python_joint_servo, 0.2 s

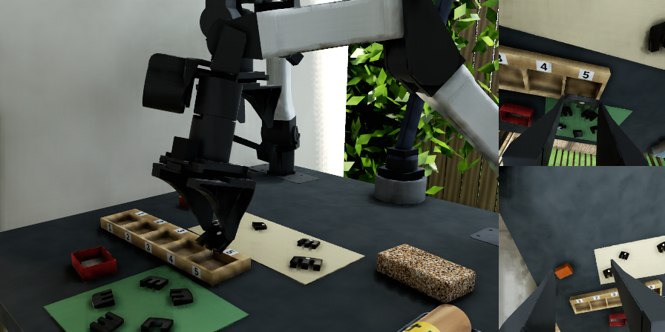R joints 33 4 90 86 90 29, 258 -148 169, 1 0 -100, -7 100 0, 75. L joints 32 48 50 70 100 38, 472 48 60, 27 4 -96, -13 99 1, 47. Camera 815 572 300, -58 -78 -24, -80 60 -1
right.servo_j([0.576, 0.065, 1.567, 1.503, 1.577, 0.507])
right.gripper.move(0.075)
left.servo_j([0.557, 0.831, 0.880, 1.222, 1.751, 0.671])
left.gripper.move(0.047)

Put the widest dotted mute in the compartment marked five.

left.servo_j([0.549, 0.833, 0.916, 1.183, 1.742, 0.661])
left.gripper.move(0.037)
